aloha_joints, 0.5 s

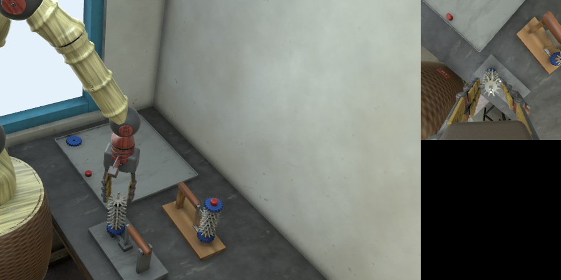R joints 25 -6 32 122 0 31 -73, 362 -153 194, -1 0 -100, 74 -67 -1, 53. Torso joints 290. Base. Camera -174 -1085 1295, 53 58 -62, 81 -56 17
[0.437, -0.099, 0.565, 2.132, 0.001, 0.548, -1.275, 0.40, 0.290, 0.000, 0.000, 0.000]

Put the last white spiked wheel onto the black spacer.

[0.437, -0.091, 0.574, 2.131, 0.001, 0.531, -1.274, 0.49, 0.290, 0.000, 0.000, 0.000]
